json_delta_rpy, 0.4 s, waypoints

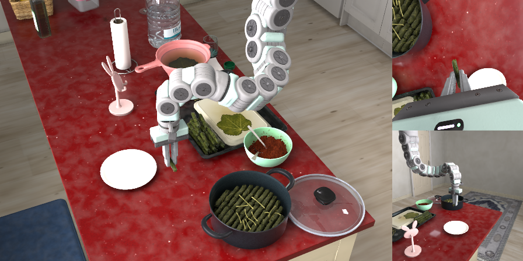R 453 255 145, 1 0 -100, 92 38 1, 13. Base. Camera 375 1473 1335, 0 -75 -66, -100 1 -1

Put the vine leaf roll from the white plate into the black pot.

{"arm": {"position": {"x": -126.8, "y": 75.9, "z": -0.7}, "rotation": {"roll": -0.2, "pitch": 0.2, "yaw": 0.1}, "grip": 0.10}, "base": {"forward": -0.1, "left": 0.1, "turn_left": 0.0}}
